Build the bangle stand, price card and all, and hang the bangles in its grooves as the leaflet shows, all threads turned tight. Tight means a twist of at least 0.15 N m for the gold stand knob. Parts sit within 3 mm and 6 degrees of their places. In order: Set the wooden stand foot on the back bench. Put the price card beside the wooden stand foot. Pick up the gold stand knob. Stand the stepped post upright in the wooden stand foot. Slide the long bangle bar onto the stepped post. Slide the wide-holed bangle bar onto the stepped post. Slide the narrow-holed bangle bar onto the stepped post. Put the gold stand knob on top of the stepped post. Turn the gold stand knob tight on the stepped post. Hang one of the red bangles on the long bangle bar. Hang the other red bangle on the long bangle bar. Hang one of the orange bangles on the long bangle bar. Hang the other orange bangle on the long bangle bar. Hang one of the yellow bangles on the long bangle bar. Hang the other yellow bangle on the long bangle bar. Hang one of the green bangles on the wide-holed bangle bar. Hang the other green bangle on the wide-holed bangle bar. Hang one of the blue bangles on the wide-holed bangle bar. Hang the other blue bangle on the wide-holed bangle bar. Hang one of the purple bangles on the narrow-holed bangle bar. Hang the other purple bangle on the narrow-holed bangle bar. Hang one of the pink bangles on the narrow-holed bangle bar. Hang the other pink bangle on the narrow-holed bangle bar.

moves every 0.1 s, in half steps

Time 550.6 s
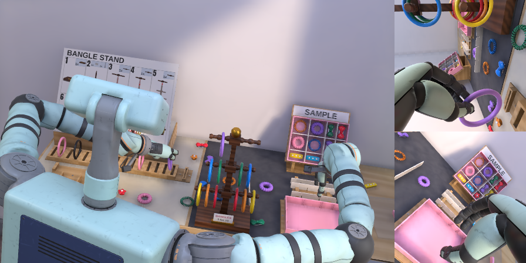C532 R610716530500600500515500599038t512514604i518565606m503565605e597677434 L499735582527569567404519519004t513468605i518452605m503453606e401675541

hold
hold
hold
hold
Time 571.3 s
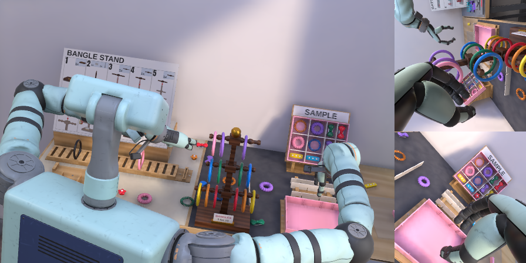C532 R610716530500600500515500599038t512514604i518565606m503565605e597677434 L508702551525564572404509526012t513473604i518449605m504449605e406664541

L439558560497498503500
L437560561497496503500
L437558563496496501500
L437558563496498501500
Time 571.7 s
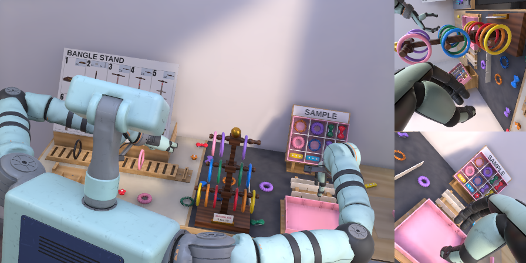C532 R610716530500600500515500599038t512514604i518565606m503565605e597677434 L495715565523567571403508524012t513473604i518449605m504449605e392670538

L437560561497498503500
L439558560497498503500
L439558562496498501500
L439558562496496501500
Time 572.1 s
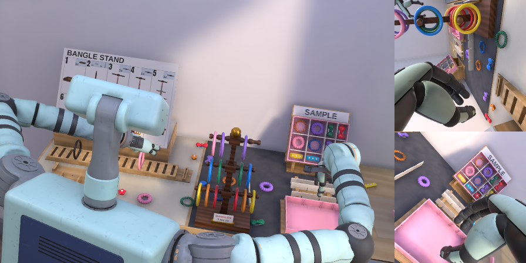C532 R610716530500600500515500599038t512514604i518565606m503565605e597677434 L482729579521569569403507522012t513473604i518449605m504449605e385673535

L440560560
L446560558499498502500
L468556553499498502500
L492546541
